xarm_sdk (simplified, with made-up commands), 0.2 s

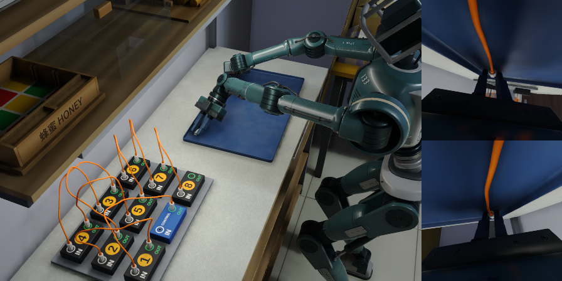R 698 -251 840, 38 -67 -64, 86 50 -1, 12. L 644 193 839, 22 73 -65, -96 29 0, 19. Base. Camera 9 1296 1882, 35 -67 -65, -89 -46 0
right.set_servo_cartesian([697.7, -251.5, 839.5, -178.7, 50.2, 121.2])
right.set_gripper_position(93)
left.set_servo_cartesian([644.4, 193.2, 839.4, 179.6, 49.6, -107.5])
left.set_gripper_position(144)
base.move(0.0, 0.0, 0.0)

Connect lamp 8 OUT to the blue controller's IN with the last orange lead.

right.set_servo_cartesian([697.7, -251.9, 838.6, -178.5, 50.0, 121.3])
right.set_gripper_position(0)
left.set_servo_cartesian([642.9, 189.6, 840.4, 179.4, 49.5, -107.6])
base.move(-0.1, 0.2, 0.0)
